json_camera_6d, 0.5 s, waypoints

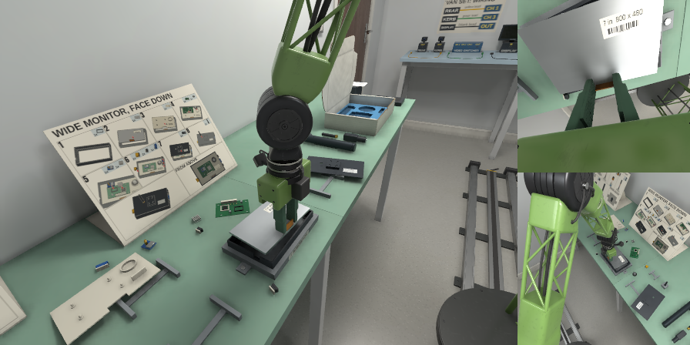R 59 112 557, 8 85 52, 64 -44 63, 29. Base. Camera 1246, -8 -85 -52
{"arm": {"position": [0.059, 0.112, 0.557], "rotation": [-0.765, -0.284, 0.578, 0.639, -0.445, 0.627], "gripper": 0.029}, "base": [0.000, 0.000, 0.000]}

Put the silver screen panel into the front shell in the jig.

{"arm": {"position": [0.064, 0.117, 0.565], "rotation": [-0.813, -0.248, 0.527, 0.577, -0.466, 0.671], "gripper": 0.020}, "base": [0.000, 0.000, 0.000]}
